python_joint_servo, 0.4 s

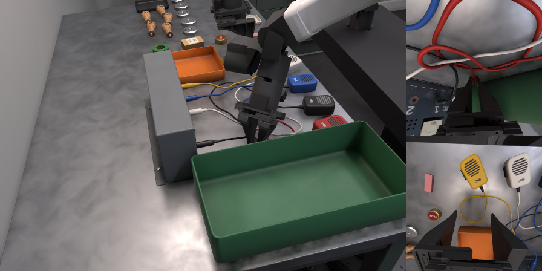R joints 1 28 91 62 92 0, 400 -301 82, -2 -3 -100, -1 100 -3, 75. L joints 34 46 79 52 128 91, 478 98 14, 38 48 -79, -83 55 -7, 11. Camera 622 608 526, -6 -75 -66, -99 14 -7
right.servo_j([0.015, 0.496, 1.584, 1.082, 1.604, 0.002])
right.gripper.move(0.075)
left.servo_j([0.600, 0.810, 1.379, 0.900, 2.231, 1.595])
left.gripper.move(0.011)

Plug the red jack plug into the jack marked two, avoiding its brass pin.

left.servo_j([0.603, 0.795, 1.362, 0.929, 2.232, 1.603])
left.gripper.move(0.001)
